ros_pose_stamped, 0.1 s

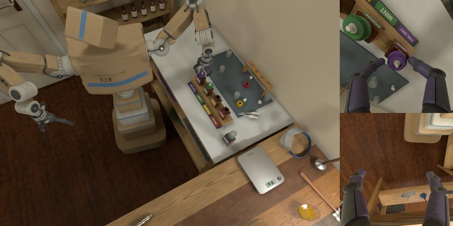R 301 -362 185, 0 0 -100, 0 100 0, 126, tips 0 -74 146, 0 74 147. L 133 524 137, 0 0 -100, -55 -84 0, 48, tips 0 33 146, 0 -32 146. Base. Camera 823 144 1145, -42 10 -90, 25 97 -1
right_pose: {position: {x: 0.3012, y: -0.3625, z: 0.1852}, orientation: {x: -0.001, y: -1.000, z: 0.000, w: 0.001}}
right_gripper: {position: 0.1261}
right_thumb: {thumb_x: 0.0000, thumb_y: -0.0744, thumb_z: 0.1461}
right_index: {index_x: 0.0000, index_y: 0.0736, index_z: 0.1467}
left_pose: {position: {x: 0.1328, y: 0.5243, z: 0.1370}, orientation: {x: -0.959, y: 0.285, z: 0.000, w: 0.000}}
left_gripper: {position: 0.0483}
left_thumb: {thumb_x: 0.0000, thumb_y: 0.0331, thumb_z: 0.1464}
left_index: {index_x: 0.0000, index_y: -0.0319, index_z: 0.1460}
base: {forward: 0.0000, left: 0.0000, turn_left: 0.000}

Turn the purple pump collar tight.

right_pose: {position: {x: 0.3013, y: -0.3625, z: 0.1851}, orientation: {x: -0.001, y: -1.000, z: 0.000, w: 0.001}}
left_pose: {position: {x: 0.1328, y: 0.5240, z: 0.1364}, orientation: {x: -0.958, y: 0.288, z: 0.000, w: 0.000}}
left_gripper: {position: 0.0392}
left_thumb: {thumb_x: 0.0000, thumb_y: 0.0271, thumb_z: 0.1464}
left_index: {index_x: 0.0000, index_y: -0.0279, index_z: 0.1470}
